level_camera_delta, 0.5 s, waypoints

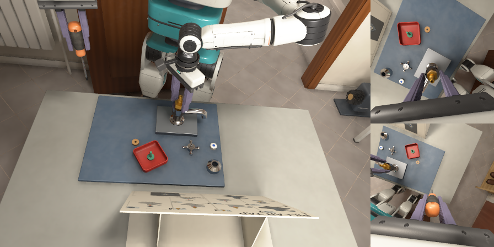R -233 501 621, 0 100 0, -97 0 -23, 32. L 66 688 604, 0 100 0, -61 0 79, 48. Base. Camera 811, 10 79 60, 99 -12 0

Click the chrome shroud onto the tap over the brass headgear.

R500500500500500501468 L508444489500500500516 B500500500
